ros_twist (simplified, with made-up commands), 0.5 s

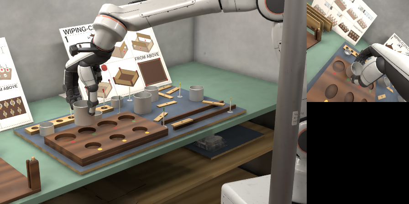R 429 512 921, 1 -1 -100, 94 35 0, 52, tips 21 28 176, 34 101 178, 8 102 178, -15 61 79, -31 60 73. Base. Camera -908 773 1413, 89 -32 -34, -34 -94 -1

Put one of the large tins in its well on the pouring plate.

twist: {linear: {x: -0.036, y: 0.111, z: -0.034}, angular: {x: 0.00, y: 0.01, z: 0.03}}
gripper: {position: 0.037}
thumb: {thumb_x: 0.000, thumb_y: 0.000, thumb_z: 0.000}
index: {index_x: 0.000, index_y: 0.000, index_z: 0.000}
middle: {middle_x: 0.000, middle_y: 0.000, middle_z: 0.000}
ring: {ring_x: 0.000, ring_y: 0.000, ring_z: 0.000}
little: {little_x: 0.000, little_y: 0.000, little_z: 0.000}
cmd_vel: {linear: {x: 0.000, y: 0.000}, angular: {z: 0.000}}
